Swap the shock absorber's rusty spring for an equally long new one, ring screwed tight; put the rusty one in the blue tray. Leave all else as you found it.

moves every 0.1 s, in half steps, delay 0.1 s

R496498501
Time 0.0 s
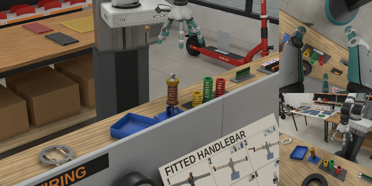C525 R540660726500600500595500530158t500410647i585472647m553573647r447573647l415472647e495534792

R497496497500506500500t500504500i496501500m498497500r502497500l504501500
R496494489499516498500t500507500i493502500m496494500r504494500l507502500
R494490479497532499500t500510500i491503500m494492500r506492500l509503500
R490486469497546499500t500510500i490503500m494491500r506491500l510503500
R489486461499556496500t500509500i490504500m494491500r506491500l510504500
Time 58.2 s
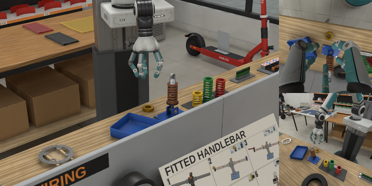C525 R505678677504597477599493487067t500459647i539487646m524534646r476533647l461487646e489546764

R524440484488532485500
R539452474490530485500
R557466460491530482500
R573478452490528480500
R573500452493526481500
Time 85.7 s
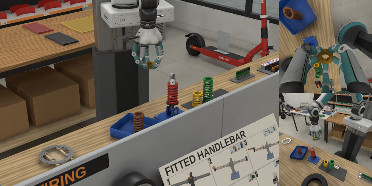C525 R506668676500600500541500591039t500473646i525492646m516523645r484524646l473491646e490549760

R540488471500466500500
R548494468500464500500
R551500465500464500500
R552504462500468500500
R551510465499472498500i468513479m483473482r520469478
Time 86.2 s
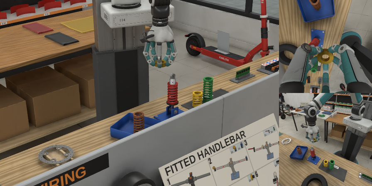C525 R518665667500600500508500600039t500473646i525492646m516523645r484524646l473491646e496554755

R544512470499478498500
R531510479499488498500
hold
R500498500498498501500
hold
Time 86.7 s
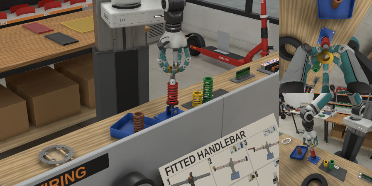C525 R529668660500600500491500600039t500473646i525492646m516523646r484524646l473491646e501561749

hold
R496516500
R493534498
R495538498
R498532501
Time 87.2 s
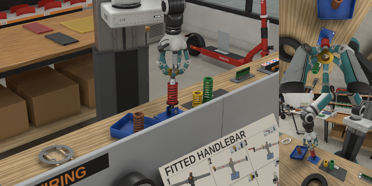C525 R528671660500600500490500600039t500473646i525492646m516523646r484524646l473491646e501563747

R497528503
R497524503
R496514501
Ri468514479r519469478l531513480
hold
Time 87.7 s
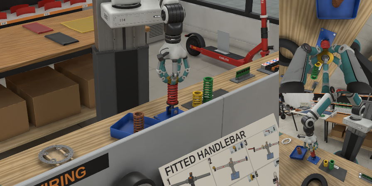C525 R528678660500600500490500600039t500474646i525492646m516523646r484524646l473491646e502565745

hold
R497502503500544500500
R497502503500590500500
R497502503500606500500
R497502503499606498500
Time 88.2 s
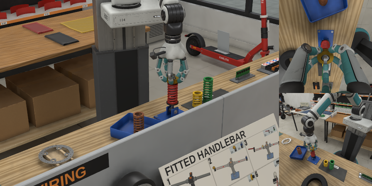C525 R528678660500600500533500595039t500474646i525492646m516523646r484524646l473492646e502566745

R497502503499606498500
R497502503502606499500
R497502503502606499500
R498502505500606500500
R498502505500606500500
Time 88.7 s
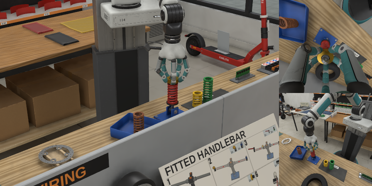C525 R528678660501600500597500524039t500474646i525492646m516523646r484524646l473492646e501565745

R498502505500606500500
R498502505500606500500
R500502504502606499500
R500502504502606499500
R499502503500608500500i469515479r519468477
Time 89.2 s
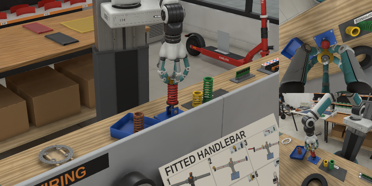C525 R528678661500600500573500432039t500474646i525492646m516523646r484524646l473492646e501565746

R499502503500608500500
R499502503500606500500
R499502503502606499500
R499502503501606497500
R499502503500606500500
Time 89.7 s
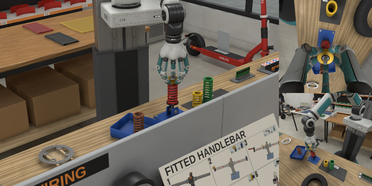C525 R529678660500600500473500404040t500474645i525493646m516523646r484524646l473492646e502565745

R499502503500606500500
R499502503500606500500
R498502501500606500500
R498502501501606497500
R498502501499608498500
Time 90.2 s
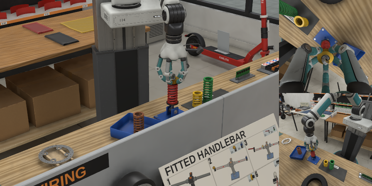C525 R529678660500600500408500461040t500474645i525493646m516523646r484524646l473492646e502566745

R496502501500608500500
R496502501500606500500
R496502501500604500500
R496502501499574498500
R499502503499532498500
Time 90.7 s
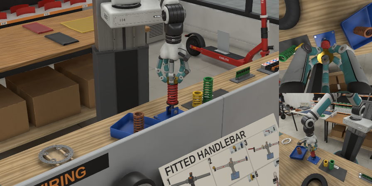C525 R529678660500600500415500553040t500474645i526493646m516523646r484524646l473492646e502566745

R499502503
hold
Rt501521489i471512481m484476484r518470479l529512482
Rt500510496i486507494m492488495r509485493l514506494
Rt500499500i499500500m500499500r500499500l501500500
R497502503500498500500i501500500m501500500r499500500l499500500
R497502503502496499500m500500499r499500500
R498500505502492499500t500500499i500500499m500500499r500500499l500500499
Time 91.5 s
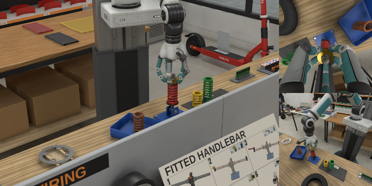C525 R528678660500600500419500558043t500472646i527492647m517524646r483525646l471491646e502566745

R498498505500488500500t500499500i501500500m501501500r499501500l499500500
R498498505500460500500t500494500i506498500m503504500r497504500l495499500
R498498505500422500500t500492500i508497499m505506500r496505500l493498500
R497498503500402500500t500491500i507497499m504505500r497503500l495498500
R498496501499398498500t500496500i503498500m502502500
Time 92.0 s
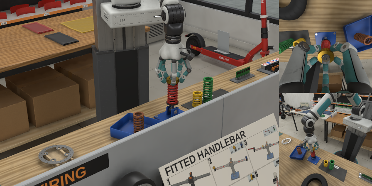C525 R528679661500600500402500520054t500465646i533490646m520529646r480529646l466490646e502566745

R498496501499398498500t500500501m500500501
R496498501500396500500l500500501
R496498501500396500500
R498498501500396500500
R498498501500398500500
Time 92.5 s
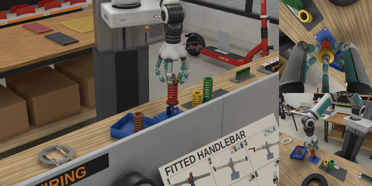C525 R528678660500600500429500429057t500464647i535488646m521530647r479529646l465489647e502565745

R498498501500398500500
R496498501499396498500
R497498503499396498500
R499498503500396500500
R498498501498396501500
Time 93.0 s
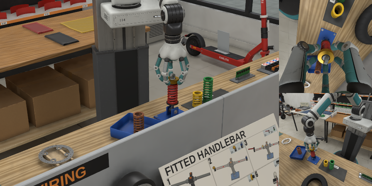C525 R528678660501600500519500402057t500464647i535488646m521530647r479529646l465489647e501565745

R498498501498398501500
R496498501500398500500
R498498501500396500500
R498498501500396500500
R499498503500398500500
